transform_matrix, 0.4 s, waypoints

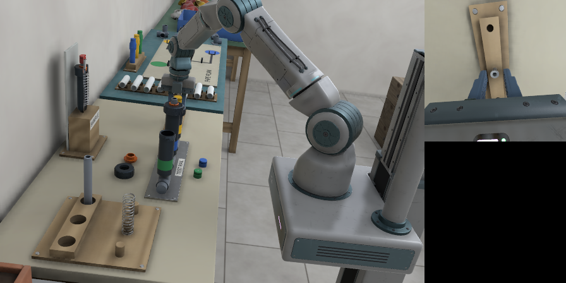R 473 -438 866, 0 1 -100, -100 4 0, 29. Camera 390 1003 1469, -3 -90 -44, -99 -2 12
matrix: -0.036 -0.999 -0.002 0.473 -0.999 0.036 0.007 -0.438 -0.007 0.002 -1.000 0.866; gripper: 0.029

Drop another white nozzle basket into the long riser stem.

matrix: -0.036 -0.999 -0.001 0.472 -0.999 0.036 0.006 -0.439 -0.006 0.002 -1.000 0.861; gripper: 0.011
